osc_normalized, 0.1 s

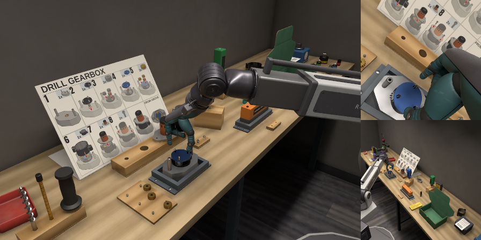R 678 209 103, -9 9 -99, 93 -35 -12, 34, tips 15 12 122, 16 85 123, 6 37 89, -9 31 78, -18 32 70. Base. Camera 444 892 575, 28 -83 -48, -95 -31 -1

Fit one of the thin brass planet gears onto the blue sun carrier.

[0.000, 0.000, 0.000, 0.000, 0.000, 0.000, -0.70, 0.000, -0.039, -0.005, -0.004, 0.032, -0.007, -0.001, 0.189, 0.049, 0.000, 0.000, 0.000, 0.000, 0.000, 0.000, 0.000, 0.000, 0.000]
